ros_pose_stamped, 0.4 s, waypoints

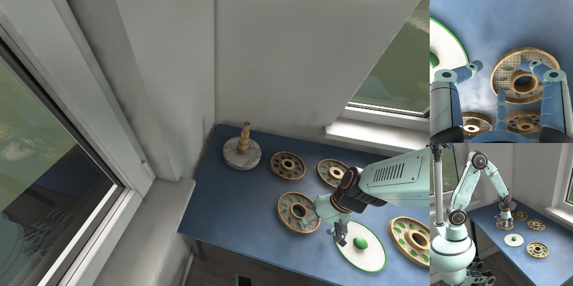R 322 -66 818, -1 0 -100, 53 85 0, 74, tips 0 -45 147, 39 22 147, -39 22 147. Base. Camera 54 229 1437, 64 16 -75, 24 -97 0
pose: {position: {x: 0.3222, y: -0.0661, z: 0.8178}, orientation: {x: -0.276, y: -0.961, z: 0.000, w: 0.004}}
gripper: {position: 0.0738}
thumb: {thumb_x: 0.0000, thumb_y: -0.0452, thumb_z: 0.1468}
index: {index_x: 0.0389, index_y: 0.0222, index_z: 0.1465}
middle: {middle_x: -0.0388, middle_y: 0.0224, middle_z: 0.1465}
base: {forward: 0.0000, left: 0.0000, turn_left: 0.000}

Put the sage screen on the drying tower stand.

pose: {position: {x: 0.3228, y: -0.0658, z: 0.7993}, orientation: {x: -0.276, y: -0.961, z: -0.001, w: 0.002}}
gripper: {position: 0.0742}
thumb: {thumb_x: 0.0000, thumb_y: -0.0447, thumb_z: 0.1467}
index: {index_x: 0.0389, index_y: 0.0222, index_z: 0.1467}
middle: {middle_x: -0.0389, middle_y: 0.0227, middle_z: 0.1467}
base: {forward: -0.0001, left: -0.0001, turn_left: 0.000}
